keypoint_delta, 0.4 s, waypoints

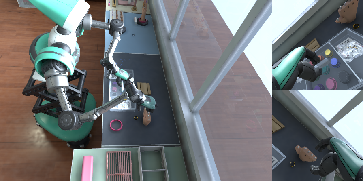R 181 900 590, 0 100 0, 97 0 25, 54, tips 15 12 124, 24 81 125, 7 81 125, -10 40 67, -21 39 60. L 51 1011 833, 3 100 -3, -100 3 -2, 7, tips 15 -35 123, 23 -57 124, 6 -56 123, -10 -43 56, -22 -42 51. Base. Camera 1827, 11 78 62, 99 -14 0

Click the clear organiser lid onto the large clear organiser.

R503501498505500502496500500t500500500i500500500m500500500r500500499l500500500 L501508499505500504492501504t502485495i499507498m500507498r500500500l501501501 B500500500
